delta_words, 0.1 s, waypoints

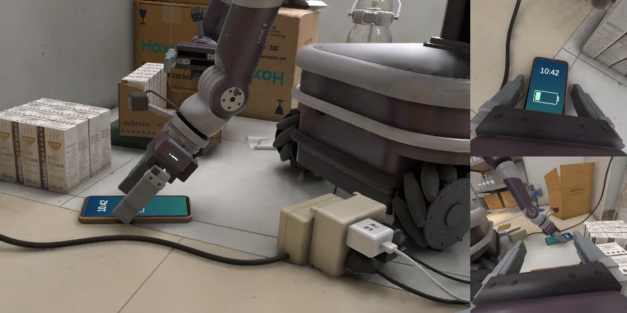R -72 167 967, -6 7 -100, -100 -4 5, 94. L -146 326 679, -62 77 -13, -14 6 99, 94. Camera 348, 2 34 94, 100 -6 0

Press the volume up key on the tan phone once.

R right 0 tipaway 0 L left 8 near 2 tipaway 1
